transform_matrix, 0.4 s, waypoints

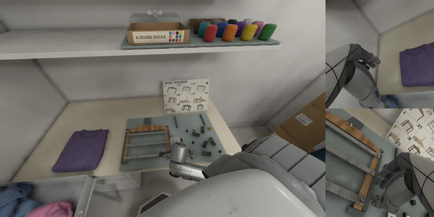R 372 -244 830, 0 -1 -100, 88 -48 0, 26, tips 15 29 134, 25 71 136, 7 72 136, -11 43 71. L 495 450 1171, 0 0 -100, -100 0 0, 104, tips 9 10 133, 25 -112 135, 6 -113 135, -11 -113 131. Base. Head -29 46. Camera 123 -38 1535, 61 -33 -72, -48 -88 0
right matrix: 0.481 0.877 0.003 0.372 0.877 -0.481 -0.006 -0.244 -0.004 0.005 -1.000 0.830; gripper: 0.026; thumb: 0.015 0.029 0.134; index: 0.025 0.071 0.136; middle: 0.007 0.072 0.136; ring: -0.011 0.043 0.071
left matrix: 0.000 -1.000 -0.002 0.495 -1.000 0.000 -0.002 0.450 0.002 0.002 -1.000 1.171; gripper: 0.104; thumb: 0.009 0.010 0.133; index: 0.025 -0.112 0.135; middle: 0.006 -0.113 0.135; ring: -0.011 -0.113 0.131
base: 0.000 0.000 0.000
head: -0.499 0.798

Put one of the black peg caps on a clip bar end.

right matrix: 0.504 0.864 0.002 0.365 0.864 -0.504 -0.006 -0.268 -0.004 0.005 -1.000 0.820; thumb: 0.015 0.030 0.134; index: 0.025 0.070 0.136; ring: -0.011 0.043 0.070
left matrix: 0.000 -1.000 -0.002 0.495 -1.000 0.000 -0.001 0.450 0.001 0.002 -1.000 1.171
